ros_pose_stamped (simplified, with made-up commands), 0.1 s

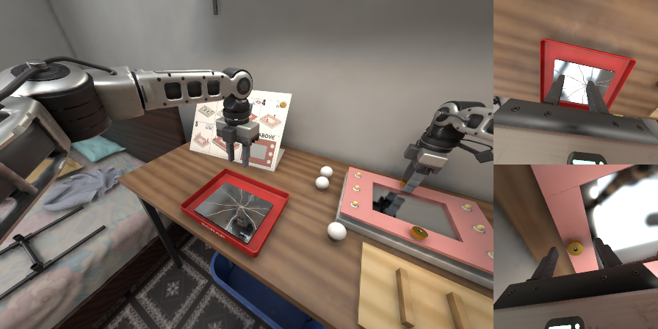R 562 -452 838, 0 0 -100, -86 51 0, 70. L 533 75 901, -1 0 -100, -47 -89 0, 42. Base. Head 6 36. Camera 127 9 1177, 81 8 -58, 10 -100 0
right_pose: {position: {x: 0.5616, y: -0.4516, z: 0.8377}, orientation: {x: 0.496, y: -0.868, z: 0.000, w: 0.001}}
right_gripper: {position: 0.0697}
left_pose: {position: {x: 0.5334, y: 0.0752, z: 0.9010}, orientation: {x: -0.971, y: 0.240, z: 0.004, w: 0.000}}
left_gripper: {position: 0.0416}
base: {forward: 0.0000, left: 0.0000, turn_left: 0.000}
head: {pan: 0.100, tilt: 0.620}

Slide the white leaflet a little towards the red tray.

right_pose: {position: {x: 0.5616, y: -0.4512, z: 0.8622}, orientation: {x: 0.496, y: -0.868, z: 0.000, w: 0.000}}
base: {forward: 0.0000, left: -0.0001, turn_left: 0.000}
